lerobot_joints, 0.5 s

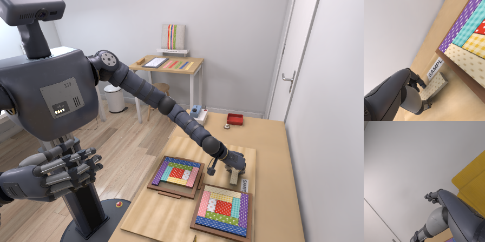R joints 17 24 11 124 -95 52 -131, 495 -166 482, 10 99 5, 96 -11 26, 96, tips 15 -12 123, 21 106 124, 4 106 125, -13 107 122, -28 104 102. L joints 40 32 -47 65 5 -65 42, 646 391 28, -9 39 -92, -96 -28 -3, 16, tips 15 -24 124, 16 -66 126, 6 -43 74, -10 -40 66, -22 -39 59. Torso joints 778. Base. Camera 860 -313 751, -50 69 -53, 82 57 -3
{"right_j1.pos": 16.8, "right_j2.pos": 24.0, "right_j3.pos": 11.5, "right_j4.pos": 124.3, "right_j5.pos": -94.6, "right_j6.pos": 52.3, "right_j7.pos": -130.7, "right_grip.pos": 100, "right_thumb_x.pos": 14.9, "right_thumb_y.pos": -12.0, "right_thumb_z.pos": 123.1, "right_index_x.pos": 21.1, "right_index_y.pos": 105.6, "right_index_z.pos": 124.2, "right_middle_x.pos": 3.9, "right_middle_y.pos": 106.3, "right_middle_z.pos": 125.3, "right_ring_x.pos": -12.5, "right_ring_y.pos": 106.7, "right_ring_z.pos": 121.6, "right_little_x.pos": -28.1, "right_little_y.pos": 104.4, "right_little_z.pos": 102.2, "left_j1.pos": 40.3, "left_j2.pos": 31.8, "left_j3.pos": -47.1, "left_j4.pos": 64.6, "left_j5.pos": 5.4, "left_j6.pos": -65.5, "left_j7.pos": 41.6, "left_grip.pos": 16, "left_thumb_x.pos": 15.2, "left_thumb_y.pos": -24.3, "left_thumb_z.pos": 124.4, "left_index_x.pos": 15.6, "left_index_y.pos": -66.3, "left_index_z.pos": 125.5, "left_middle_x.pos": 5.8, "left_middle_y.pos": -43.5, "left_middle_z.pos": 74.0, "left_ring_x.pos": -10.2, "left_ring_y.pos": -39.9, "left_ring_z.pos": 65.8, "left_little_x.pos": -21.8, "left_little_y.pos": -38.7, "left_little_z.pos": 59.1, "t1.pos": 778.4, "forward.pos": 0.0, "left.pos": 0.0, "turn_left.pos": 0.0}

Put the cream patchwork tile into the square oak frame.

{"right_j1.pos": 16.7, "right_j2.pos": 24.0, "right_j3.pos": 11.5, "right_j4.pos": 124.3, "right_j5.pos": -94.6, "right_j6.pos": 52.3, "right_j7.pos": -130.8, "right_grip.pos": 100, "right_thumb_x.pos": 14.9, "right_thumb_y.pos": -12.0, "right_thumb_z.pos": 123.1, "right_index_x.pos": 21.1, "right_index_y.pos": 105.6, "right_index_z.pos": 124.2, "right_middle_x.pos": 3.9, "right_middle_y.pos": 106.3, "right_middle_z.pos": 125.3, "right_ring_x.pos": -12.6, "right_ring_y.pos": 106.7, "right_ring_z.pos": 121.6, "right_little_x.pos": -28.1, "right_little_y.pos": 104.3, "right_little_z.pos": 102.2, "left_j1.pos": 38.4, "left_j2.pos": 39.5, "left_j3.pos": -47.7, "left_j4.pos": 81.0, "left_j5.pos": 11.1, "left_j6.pos": -68.0, "left_j7.pos": 35.3, "left_grip.pos": 0, "left_thumb_x.pos": 15.9, "left_thumb_y.pos": -33.9, "left_thumb_z.pos": 122.1, "left_index_x.pos": 16.5, "left_index_y.pos": -58.2, "left_index_z.pos": 123.1, "left_middle_x.pos": 6.6, "left_middle_y.pos": -43.6, "left_middle_z.pos": 68.3, "left_ring_x.pos": -10.1, "left_ring_y.pos": -40.3, "left_ring_z.pos": 61.1, "left_little_x.pos": -20.2, "left_little_y.pos": -40.2, "left_little_z.pos": 54.5, "t1.pos": 778.6, "forward.pos": 0.0, "left.pos": 0.0, "turn_left.pos": 0.0}
